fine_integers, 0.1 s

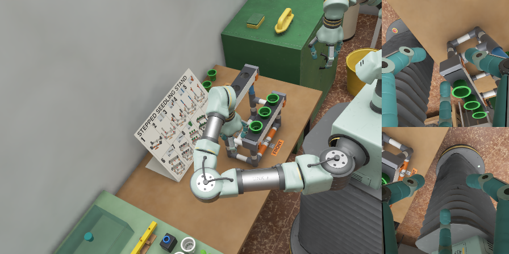R 334 -237 340, 2 10 -99, -98 -20 -4, 65, tips 0 -41 146, 35 20 147, -35 20 146. L 415 238 270, -1 -6 -100, 98 20 -2, 62, tips 0 39 146, 34 -19 146, -34 -20 146. Base. Camera -188 789 1329, 55 -36 -75, -71 -68 -20
33374,-23699,34031,-23637,19289,811,6537,0,-4057,14631,3540,2023,14652,-3536,2018,14645,41462,23846,27039,19567,24105,-831,6157,0,3872,14604,3363,-1934,14635,-3355,-1958,14594,0,0,0

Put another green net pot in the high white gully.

33415,-23713,34027,-23629,19287,821,6519,0,-4066,14628,3552,2021,14645,-3565,2091,14636,41464,23824,27041,19574,24112,-815,6145,0,3798,14598,3330,-1916,14627,-3300,-1962,14587,-2,-571,347
